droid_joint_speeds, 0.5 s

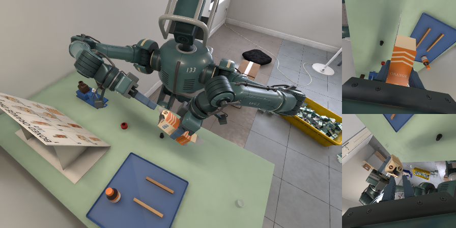R joints 119 31 -90 83 -28 67 -100, 442 17 283, -13 81 -57, -51 -55 -66, 20. L joints 122 43 -90 95 122 -83 149, 457 115 215, 15 -42 -90, 99 7 13, 44. Torso joints 247. Base. Camera 742 188 672, -59 -20 -78, -37 93 5

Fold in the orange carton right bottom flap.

[0.09, -0.20, -0.22, -0.34, 0.36, 0.39, 0.83, 0.82, 0.00, 0.00, 0.00, 0.00, 0.00, 0.00, 0.00, 0.62, 0.000, 0.000, 0.000, 0.000]
